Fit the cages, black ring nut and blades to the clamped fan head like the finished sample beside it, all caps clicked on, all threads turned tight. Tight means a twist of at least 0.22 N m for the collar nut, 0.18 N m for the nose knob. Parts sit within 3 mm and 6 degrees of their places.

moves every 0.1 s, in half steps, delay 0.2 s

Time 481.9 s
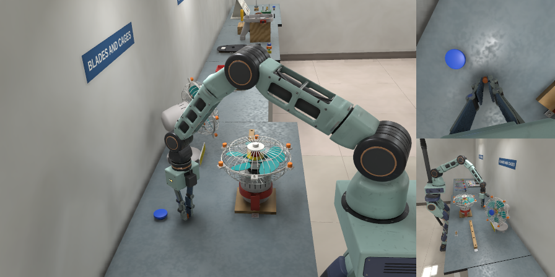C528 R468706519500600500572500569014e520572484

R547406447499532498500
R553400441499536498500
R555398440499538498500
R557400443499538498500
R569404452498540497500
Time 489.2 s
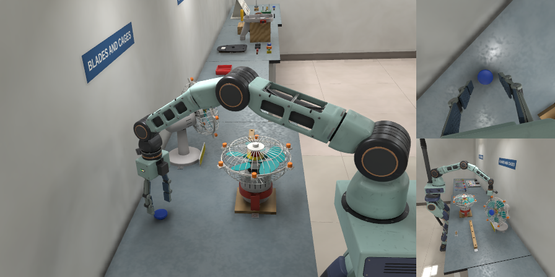C528 R445700523500600500559500581072e512589485

R499518498
R499534498
R499540498
R499532498500500500460
R500520500500500500460
R500506500500500500460
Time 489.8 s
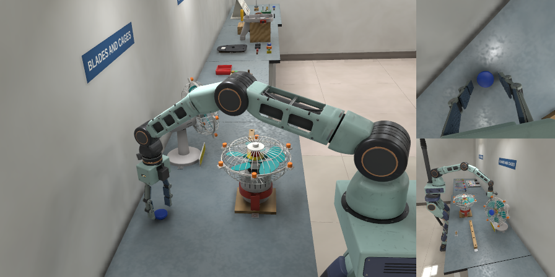C528 R445707523500600500559500581072e511594485

R500500500501500502460
R500500500501500502460
R500500500500500500490
R500496500499500498490
R503476501500500500490
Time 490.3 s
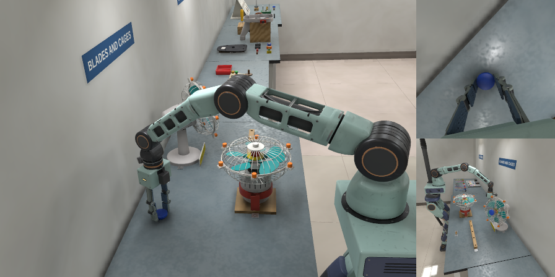C528 R445708523500600500559500581046e511594485

R508452505
R526428520
R545416534
R560406543
R567402547
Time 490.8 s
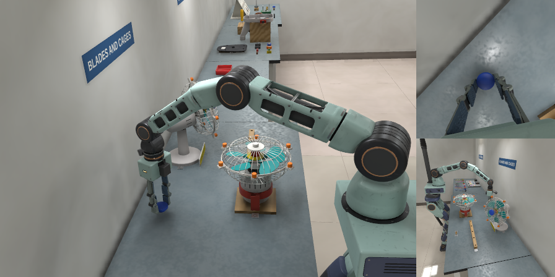C528 R448697526499600501559500581046e516581486

R568402548
R568400548
R569398550
R571402546
R582406540
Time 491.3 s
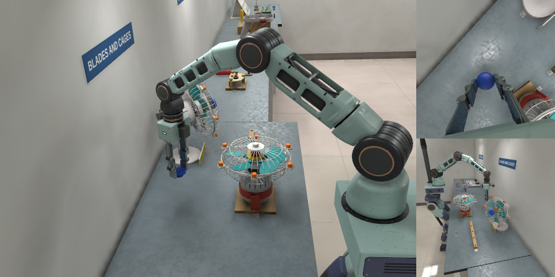C528 R466669538499600500559500581046e531561488

R593418529
R609432515
R618450500
R623468484
R628482473
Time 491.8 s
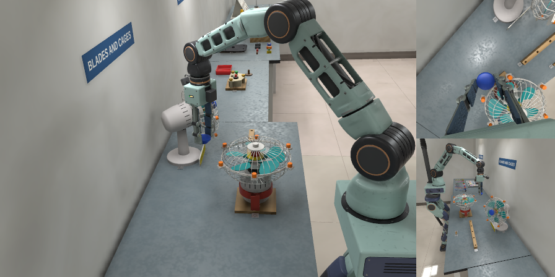C528 R492647546499600501559500581046e549544484

R623492469498500497500
R616498469
R582514477
R546530487
R516526495
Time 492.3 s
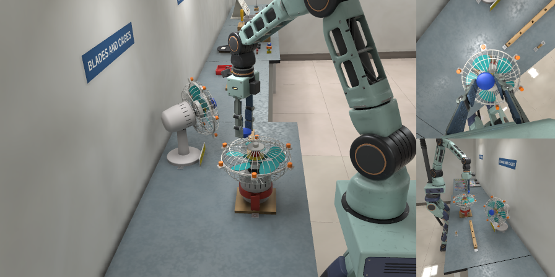C528 R524644539499600500559500581046e566532473

hold
hold
hold
hold
hold
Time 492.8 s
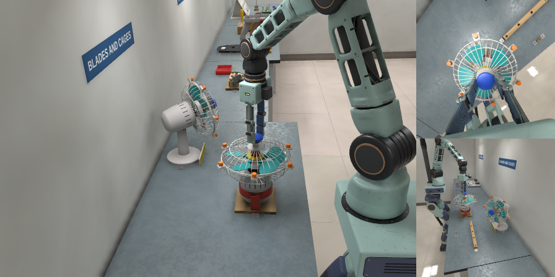C528 R528648538500600500559500581046e566533474

R500504500
R498508501
R498516501
R500522500
R500516500
hold
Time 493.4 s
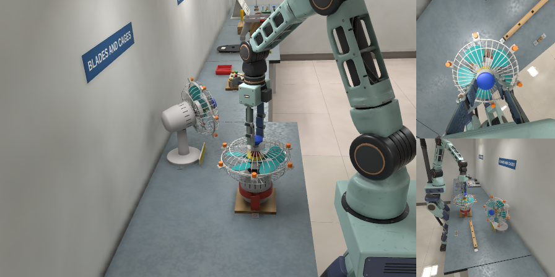C528 R527651538500600500559500581046e565534475

hold
R500508500
R500516500
R500522500
R500530500
R500530500
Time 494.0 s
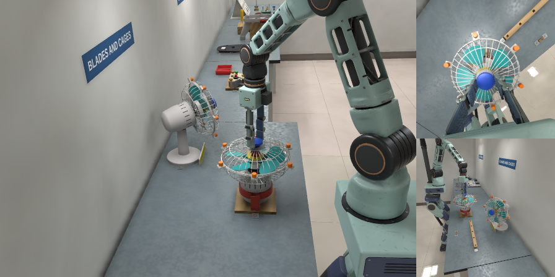C528 R527652538500600500559500581046e564534476

hold
hold
R500512500
R500498500
R500496500
hold
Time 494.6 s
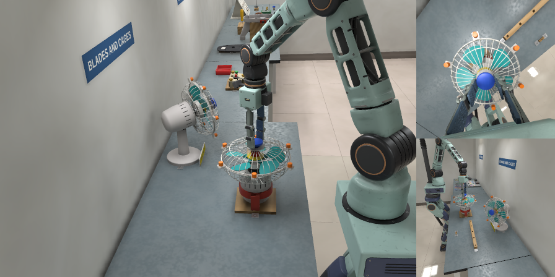C528 R527652538500600500559500581046e565534475

R500496500
hold
R500496500500500500514
hold
hold
hold
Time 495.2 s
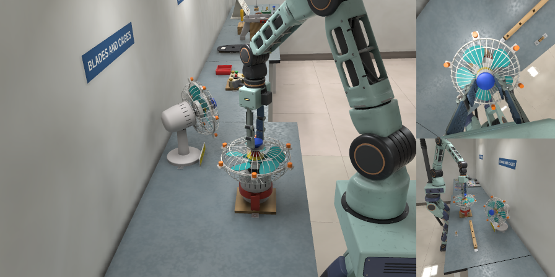C528 R527652538500600500559500581054e565534475

R500496500
R502476499
R504452495
R516432476
R530420457500500500510
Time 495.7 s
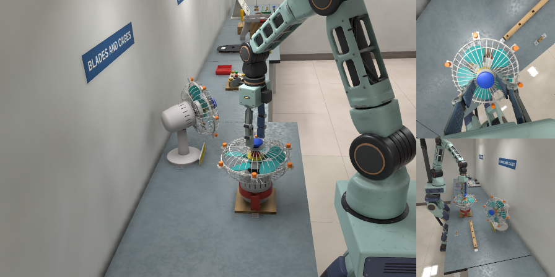C528 R528648538500600500559500581060e567532473

R541412443
R543416440
R537432448
R525454464
R512474481
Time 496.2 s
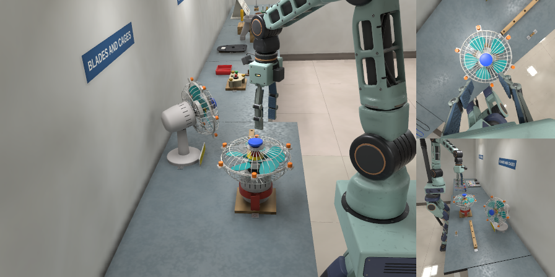C528 R537626526499600501559500581070e581525454

hold
hold
hold
hold
hold
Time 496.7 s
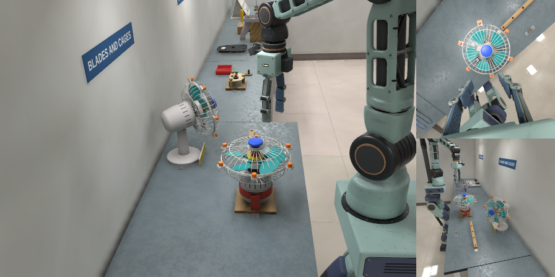C528 R539622522500600500559500581070e584525451

hold
hold
hold
hold
hold
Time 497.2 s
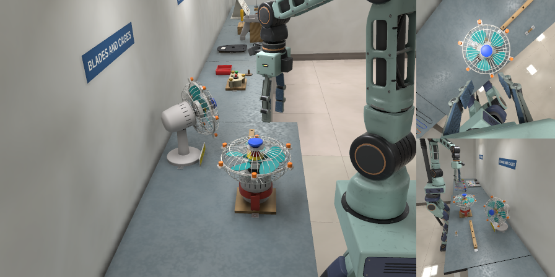C528 R539622522500600500559500581070e583525451

hold
hold
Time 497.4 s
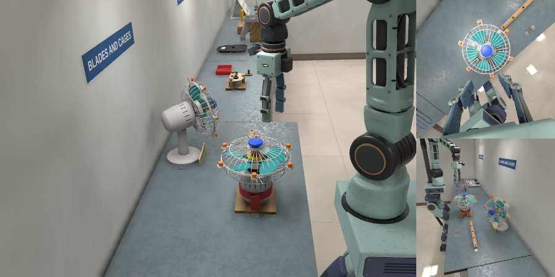C528 R539622522500600500559500581070e583525451

hold
hold
hold
hold
hold
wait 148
done
